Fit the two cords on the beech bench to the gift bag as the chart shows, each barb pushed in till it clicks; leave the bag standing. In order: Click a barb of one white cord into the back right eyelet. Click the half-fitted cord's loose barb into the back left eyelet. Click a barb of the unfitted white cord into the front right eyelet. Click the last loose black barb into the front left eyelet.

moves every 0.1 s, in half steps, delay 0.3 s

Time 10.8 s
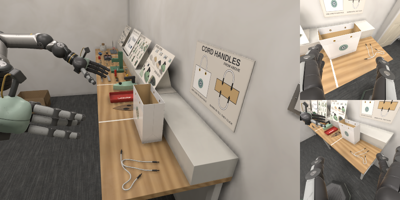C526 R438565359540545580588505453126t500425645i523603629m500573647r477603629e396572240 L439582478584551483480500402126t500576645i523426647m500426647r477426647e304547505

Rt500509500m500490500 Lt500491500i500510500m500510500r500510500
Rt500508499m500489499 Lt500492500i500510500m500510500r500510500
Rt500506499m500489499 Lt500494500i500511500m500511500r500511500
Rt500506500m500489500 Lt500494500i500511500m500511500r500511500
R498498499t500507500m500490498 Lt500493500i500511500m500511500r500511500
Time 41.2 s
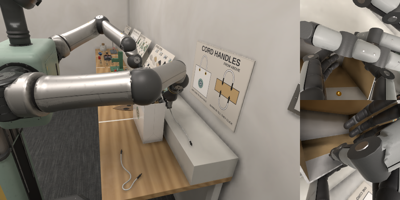C526 R524612476483574565475433570000t500490630i523596635m500507632r477595635e496545363 L513610471550585484547458422056t500538645i523464646m500464647r477464647e431525537

L514498504
R484502496t500506496m500491494r500500501 L511498503
L509498501
Ri500503497m500489493r500498502
Rt500507495r500500499
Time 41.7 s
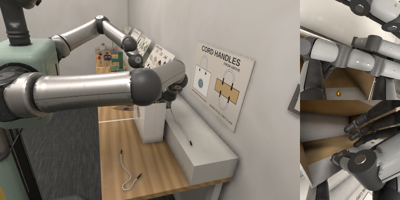C526 R522611475483574565475433570000t500489630i523594636m500507632r477596634e496545362 L514610471549585484547458422056t500537645i523464647m500464647r477464647e431525537

R494500500i500503498m500488492r500501499 L502498499i500502500
R498500501t500508495m500487492r500499500 L498498499
R502500501m500486491r500496503 L493498498
R505500503t500509494i500501499m500485490 L486500496502504499500
R505500503 L482500495506512500500t500499500i500499500
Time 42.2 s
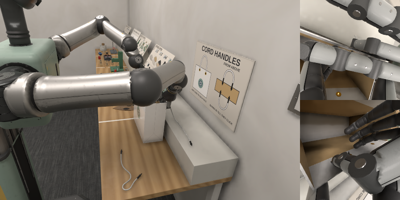C526 R522611475482574565475433570000t500489630i523594637m500507632r477596634e496545362 L514610471550585484547458422056t500538645i523464647m500464647r477464647e432525537

R504500501t500510493m500484489r500497502 L482502495510520499500t500499500e499490498
R504500501 L482502495512524498500
R504500499t500511493i500502498m500482488r500497501 L482502495512524498500
L484502496510520499500
Rt500512492i500502498m500481486r500498501 L489502499506514500500
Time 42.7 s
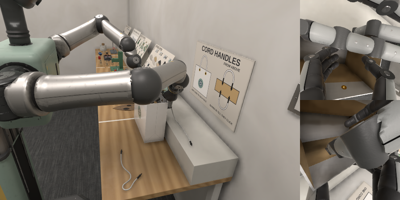C526 R524612476482574565475433570000t500490630i523593637m500507632r477591638e496545364 L511610471549586484538462416056t500538645i523464647m500464647r477464647e431524537

R500498500 L494500500504508499500
Rt500512491i500503498m500479485r500499501
R498498499
Rt500513490i500503498m500478483r500498501
hold
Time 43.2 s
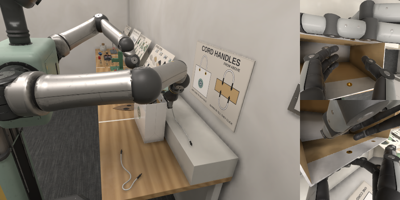C526 R525612476482574565475433570000t500490630i523590639m500507632r477588640e496545364 L508611470547587483526468409056t500538645i523464647m500464647r477464647e430523538

Rt500514490m500477482r500497502
hold
R497498497t500515489i500499501m500476481r500498502
Rm500475480r500498501
hold
Rt500516488i500499501m500474479r500498501
